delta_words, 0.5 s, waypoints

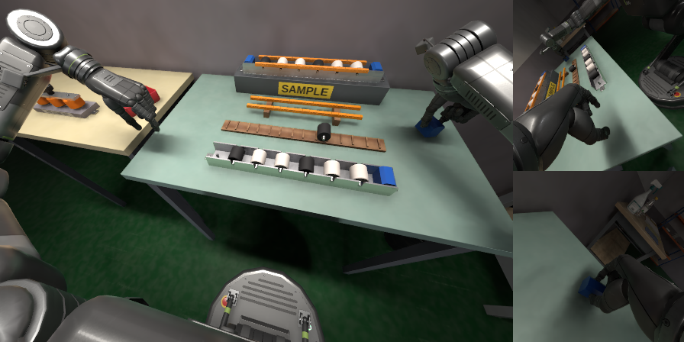R 491 342 392, 7 100 0, 100 -7 5, 14, tips 15 26 124, 17 65 126, 6 44 66, -10 40 59, -21 40 54. L -309 295 360, 9 100 -3, -97 9 23, 28, tips 15 -17 124, 15 -77 126, 6 -43 74, -10 -40 66, -21 -39 59. Base. Camera 386, -4 82 57, 100 4 0

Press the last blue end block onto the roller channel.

R left 45 up 50 near 6 ccw 11 tipright 1 close 14t503529489i504468486m500501496r500502497l500502497 L left 1 near 1 tipaway 0t500500500i500500500m500500500l501500501 B500500500
